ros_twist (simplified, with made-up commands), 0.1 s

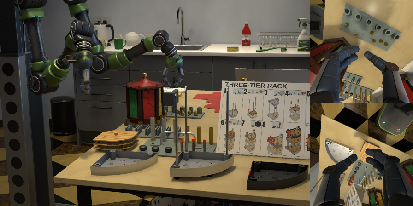R 404 -397 263, 0 0 -100, -49 87 0, 19, tips 0 -18 145, 12 18 147, -12 17 146. L 577 240 171, -7 -3 -100, 94 33 -8, 13, tips 0 15 144, 12 -13 146, -12 -15 146. Base. Camera 1209 -2120 639, -29 93 -22, 96 29 -2

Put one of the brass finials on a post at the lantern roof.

right_twist: {linear: {x: 0.000, y: 0.000, z: 0.000}, angular: {x: 0.00, y: 0.00, z: 0.00}}
right_gripper: {position: 0.019}
right_thumb: {thumb_x: 0.000, thumb_y: 0.000, thumb_z: 0.000}
right_index: {index_x: 0.000, index_y: 0.000, index_z: 0.000}
right_middle: {middle_x: 0.000, middle_y: 0.000, middle_z: 0.000}
left_twist: {linear: {x: 0.049, y: 0.086, z: -0.196}, angular: {x: 0.00, y: 0.00, z: 0.00}}
left_gripper: {position: 0.012}
left_thumb: {thumb_x: 0.000, thumb_y: 0.028, thumb_z: 0.022}
left_index: {index_x: 0.000, index_y: -0.028, index_z: 0.008}
left_middle: {middle_x: 0.000, middle_y: -0.025, middle_z: 0.013}
cmd_vel: {linear: {x: 0.000, y: 0.000}, angular: {z: 0.00}}
